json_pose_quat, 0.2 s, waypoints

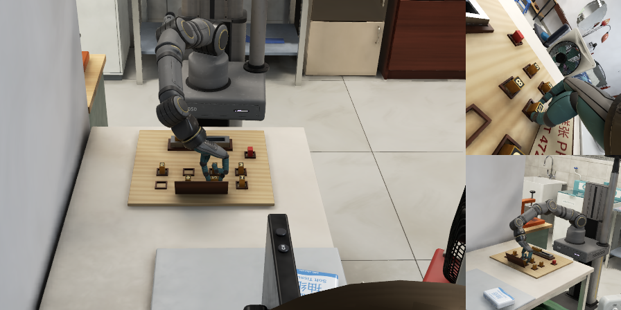R 604 51 39, 14 1 -99, -6 100 0, 10, tips 13 22 105, 13 52 106, 6 37 62. Camera 1970 111 1000, -84 -1 -55, -3 100 3
{"arm": {"position": [0.604, 0.051, 0.039], "rotation": [0.070, -0.032, 0.997, 0.003], "gripper": 0.010, "thumb": [0.013, 0.022, 0.105], "index": [0.013, 0.052, 0.106], "middle": [0.006, 0.037, 0.062]}}

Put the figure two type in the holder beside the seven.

{"arm": {"gripper": 0.000, "thumb": [0.014, 0.030, 0.102], "index": [0.015, 0.041, 0.102], "middle": [0.006, 0.037, 0.060]}}
